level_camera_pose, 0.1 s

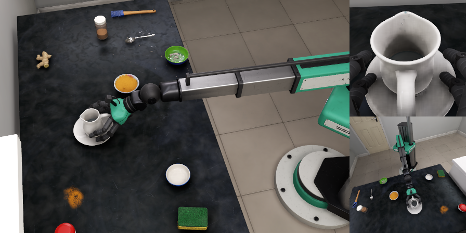R -276 1270 903, -84 51 -18, -21 0 98, 96, tips 18 -56 146, 18 56 147, -18 56 146, -18 -56 147. Camera 1320, 1 80 60, 100 -1 0
R431818476416551482479500598096t500500500i500500500m500500500r500500500

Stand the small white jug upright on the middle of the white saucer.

R431815476415550482479500598097
